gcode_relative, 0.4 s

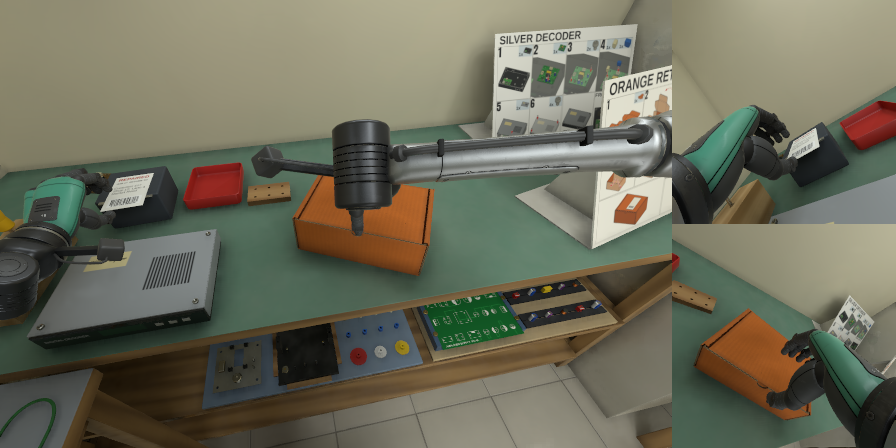R 516 16 130, 21 -3 -98, 97 -11 21, 67, tips 15 6 124, 21 86 125, 4 91 125, -13 88 122, -27 83 110. L 510 481 110, 71 26 -66, -61 -24 -75, 33, tips 15 -23 125, 21 -71 125, 4 -71 125, -13 -70 122, -28 -75 109. Base. Head 7 34. Camera 162 12 436, 71 10 -70, 12 -99 -2

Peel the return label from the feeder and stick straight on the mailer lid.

T1 G91 G1 X10.0 Y-53.6 Z14.9 A-0.8 B2.3 C20.1 S33.8
T1 M100 (thumb) 0.0 12.7 0.0
T1 M100 (index) 0.0 -12.2 0.0
T1 M100 (middle) 0.1 -15.8 0.0
T1 M100 (ring) 0.0 -15.2 -0.2
T1 M100 (little) 0.5 -9.1 0.1
T2 G91 G1 X9.5 Y1.8 Z-19.4 A0.8 B-2.6 C-0.5 S22.2
T2 M100 (thumb) 0.7 -9.7 -2.3
T2 M100 (index) 0.0 5.6 -0.5
T2 M100 (middle) 0.0 3.6 -0.5
T2 M100 (little) 0.0 2.0 0.0
